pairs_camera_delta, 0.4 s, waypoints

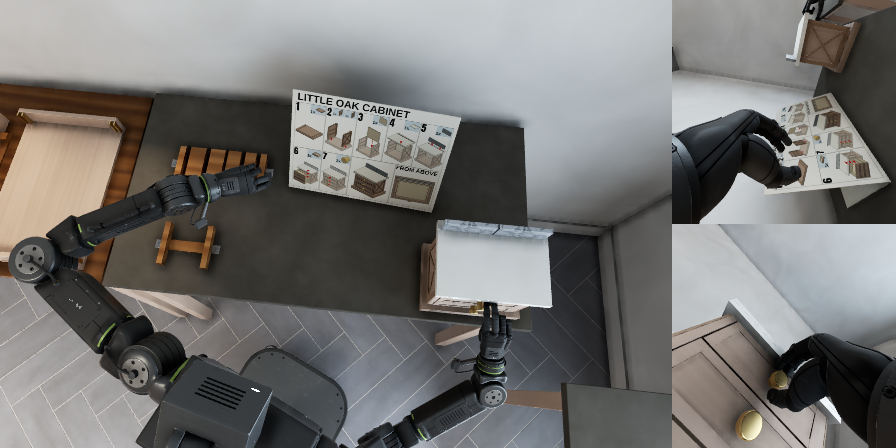R 352 190 1037, 10 -94 33, -15 -34 -93, 25, tips 13 20 104, 20 58 105, 5 57 105, -8 34 55, -18 33 50. L -183 -107 1061, 34 -34 88, -93 1 36, 28, tips 13 -19 104, 20 -59 105, 5 -60 106, -8 -34 55, -18 -33 50. Base. Camera 2087, 1 -33 -94

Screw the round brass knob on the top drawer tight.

R: position x=+0 y=-1 z=+0 rotation rx=-0.2 ry=+1.0 rz=-0.6 grip=-6 thumb thumb_x=+0 thumb_y=+4 thumb_z=+0 index index_x=+0 index_y=-5 index_z=+0 middle middle_x=+1 middle_y=-4 middle_z=+1 ring ring_x=+0 ring_y=+0 ring_z=+0 little little_x=+0 little_y=+0 little_z=+0 | L: position x=+0 y=+0 z=+0 rotation rx=+0.0 ry=+0.1 rz=+0.0 thumb thumb_x=+0 thumb_y=+1 thumb_z=+0 middle middle_x=+0 middle_y=-1 middle_z=+0 ring ring_x=+0 ring_y=-1 ring_z=+0 little little_x=+1 little_y=+0 little_z=-1 | base forward=+0 left=+0 turn_left=+0.0
